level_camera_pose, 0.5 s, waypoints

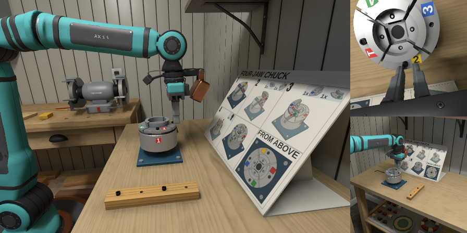R -3 166 549, 1 100 0, -11 0 99, 15. Camera 1134, -1 28 96, 100 4 0
R499542387501600500489500599015

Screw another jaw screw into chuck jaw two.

R500541386500600500490500599019
